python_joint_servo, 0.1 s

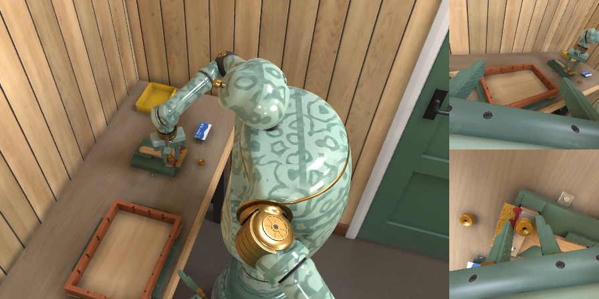R joints 43 61 -64 118 92 -101 153, 351 -289 917, -1 0 -100, 93 37 -1, 34. L joints -64 41 47 139 -51 45 -98, 272 298 1129, 67 -72 -15, -73 -68 3, 110. Torso joints 420. Base. Camera 102 727 2138, 4 -66 -75, -100 -6 1
right.servo_j([0.747, 1.065, -1.118, 2.065, 1.605, -1.758, 2.673])
right.gripper.move(0.034)
left.servo_j([-1.126, 0.717, 0.819, 2.427, -0.891, 0.793, -1.702])
left.gripper.move(0.110)
torso.move(0.420)
base.move(0.000, 0.000, 0.000)

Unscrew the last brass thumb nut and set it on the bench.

right.servo_j([0.747, 1.065, -1.119, 2.063, 1.603, -1.756, 2.714])
